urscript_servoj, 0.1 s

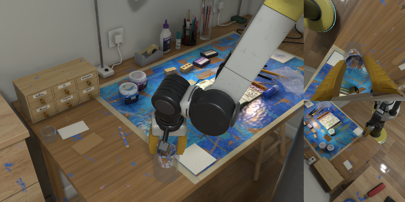R joints -67 36 161 -16 82 64, 273 405 107, 30 2 -95, -8 100 0, 55. Torso joints 139. Camera -356 395 745, 80 7 -59, 9 -100 1
servoj([-1.1767, 0.6201, 2.8049, -0.2721, 1.4344, 1.1188])
rq_move(128)
set_torso([0.139])

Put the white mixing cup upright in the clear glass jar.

rq_move(94)
